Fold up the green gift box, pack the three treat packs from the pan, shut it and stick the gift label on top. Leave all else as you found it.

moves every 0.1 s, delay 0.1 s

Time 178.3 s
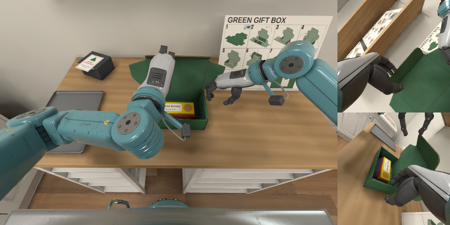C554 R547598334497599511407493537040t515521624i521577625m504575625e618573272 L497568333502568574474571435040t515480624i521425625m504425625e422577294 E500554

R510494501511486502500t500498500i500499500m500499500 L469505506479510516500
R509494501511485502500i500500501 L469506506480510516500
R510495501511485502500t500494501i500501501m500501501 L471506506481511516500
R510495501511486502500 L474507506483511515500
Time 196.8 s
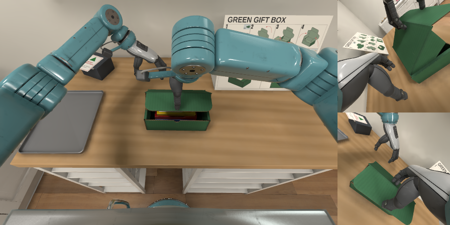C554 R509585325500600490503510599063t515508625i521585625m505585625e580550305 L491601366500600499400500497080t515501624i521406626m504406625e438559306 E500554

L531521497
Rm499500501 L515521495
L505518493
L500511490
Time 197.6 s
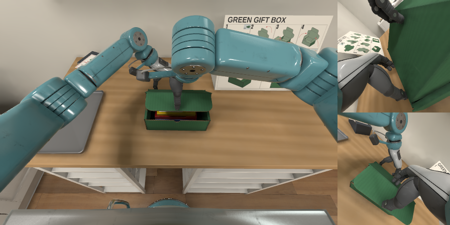C554 R509585325500600490503510599063t515508625i521585625m504586626e580550305 L502611361500600500400500497080t515501624i521406626m504406625e440566303 E500554

hold
hold
R503499502499500500500e504495499 L502500499e500496501
R505498502499499500500e507491499 L505500499
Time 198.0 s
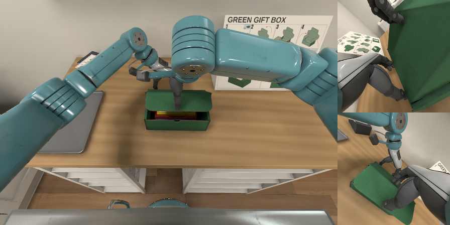C554 R509585326500599490503510599063t515508625i521585625m504585626e581549305 L502611360500600500400500497080t515501624i521406626m504406625e440566303 E500554

R504499500505499500500e507488500 L504500499
R502502497513500500500e505487500
R500504496517500500500e501487501
R500505495517500499500t500501500e497493501
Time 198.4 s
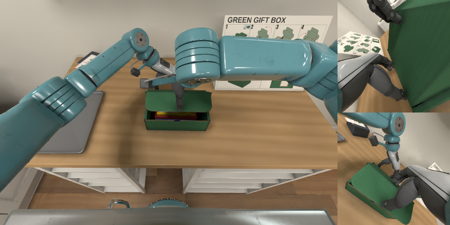C554 R511585326500600505502495600062t515508625i521585625m504585626e583544305 L503611360500600500400500497080t515501624i521406626m504406625e440566303 E500554

R500506495516500499500e496500502 Li500500499
R500505496517500500500e493503501
R500507498517500500500e491505501
R500509501516500500500 Li500499500
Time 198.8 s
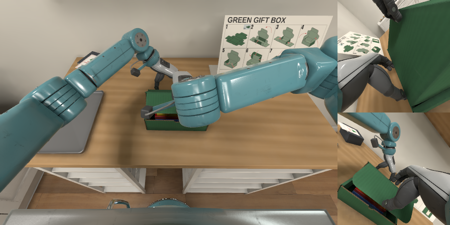C554 R511588325501596529502471596062t515509624i521585625m504585626e580545306 L503612360500600500400500497080t515501624i521406625m504406625e440566303 E500554

R500511505512500500500
R500511508507500499500
R500511512500500499500t501500500
R501511515494500500500
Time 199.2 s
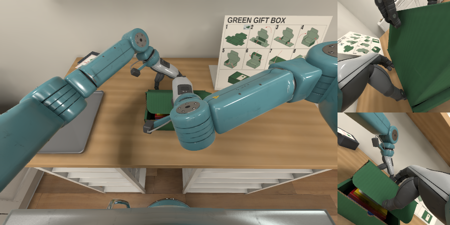C554 R511592328501592539502461592062t515508624i521585625m504585626e579547306 L503612360500600500400500497080t515501624i521406625m504406625e440566304 E500554

R501511518488500501500
R501510519485500501500 Li501500501
R500506513490500500500
R500502505496500500500t501503500 Lt501500500
